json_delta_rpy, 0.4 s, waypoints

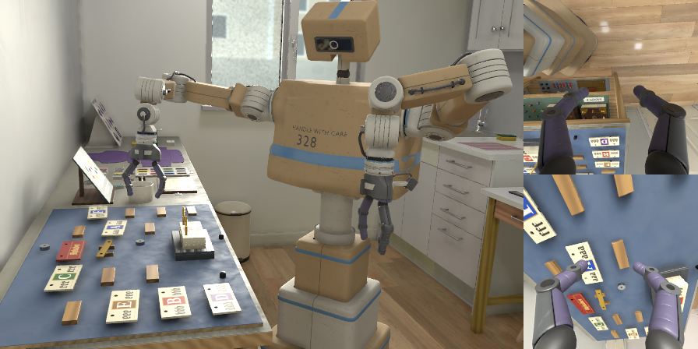R 324 -491 117, 10 2 -99, -42 91 -2, 68, tips 0 -43 146, 0 42 146. L 388 246 151, 0 0 -100, 71 71 0, 68, tips 0 43 146, 0 -42 147. Base. Camera 1376 566 518, -83 -51 -22, -53 85 3

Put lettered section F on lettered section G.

{"right": {"position": {"x": 15.4, "y": -154.0, "z": -41.2}, "rotation": {"roll": -1.5, "pitch": 4.6, "yaw": 19.0}, "thumb": {"thumb_x": 0.0, "thumb_y": 0.2, "thumb_z": 0.0}, "index": {"index_x": 0.0, "index_y": 0.7, "index_z": 0.0}}, "left": {"position": {"x": -0.1, "y": -0.2, "z": 0.1}, "thumb": {"thumb_x": 0.0, "thumb_y": 0.4, "thumb_z": -0.1}, "index": {"index_x": 0.0, "index_y": -1.1, "index_z": 0.0}}, "base": {"forward": 0.1, "left": 0.0, "turn_left": 0.0}}
